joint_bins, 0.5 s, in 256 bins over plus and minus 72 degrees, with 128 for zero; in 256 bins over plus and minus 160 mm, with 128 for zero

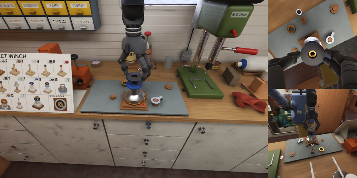R joints 133 13 -109 110 -68 37 -57, 619 78 193, -1 -2 -100, -43 -90 2, 73, tips 0 -49 176, 15 47 178, -15 47 178. Torso joints 549. Camera 140 10 499, 77 11 -63, 14 -99 0

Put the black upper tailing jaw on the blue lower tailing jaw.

127 128 128 128 128 127 128 98 128 128 128 128 128 128 128 128 128 128
